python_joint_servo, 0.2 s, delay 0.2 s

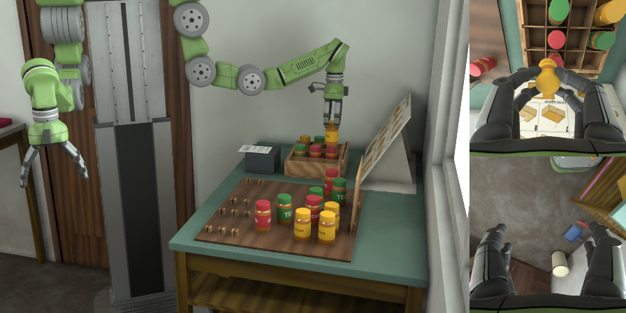R joints 9 -24 88 53 110 159 11, 462 -259 1021, 0 0 -100, 0 100 0, 126, tips 18 -74 147, 18 74 147, -18 74 147, -18 -74 147. L joints 79 8 57 48 120 148 7, 174 675 989, 0 -1 -100, -84 55 -1, 19, tips 19 17 145, 18 -17 145, -18 -18 145, -18 18 145. Torso joints 779. Base. Camera 1774 -181 1502, -90 28 -33, 30 95 -2
right.servo_j([0.165, -0.427, 1.531, 0.934, 1.929, 2.773, 0.192])
right.gripper.move(0.126)
right.move_thumb(0.018, -0.074, 0.147)
right.move_index(0.018, 0.074, 0.147)
right.move_middle(-0.018, 0.074, 0.147)
right.move_ring(-0.018, -0.074, 0.147)
left.servo_j([1.382, 0.139, 0.987, 0.836, 2.095, 2.586, 0.127])
left.gripper.move(0.019)
left.move_thumb(0.019, 0.017, 0.145)
left.move_index(0.018, -0.017, 0.145)
left.move_middle(-0.018, -0.018, 0.145)
left.move_ring(-0.018, 0.018, 0.145)
torso.move(0.779)
base.move(0.000, 0.000, 0.000)

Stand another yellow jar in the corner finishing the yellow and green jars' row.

right.servo_j([0.165, -0.421, 1.512, 0.946, 1.926, 2.774, 0.191])
left.servo_j([1.552, 0.374, 0.792, 0.712, 2.231, 2.400, 0.099])
left.gripper.move(0.004)
left.move_thumb(0.019, 0.007, 0.142)
left.move_index(0.018, -0.002, 0.140)
left.move_middle(-0.018, -0.004, 0.140)
left.move_ring(-0.018, 0.003, 0.139)
torso.move(0.781)
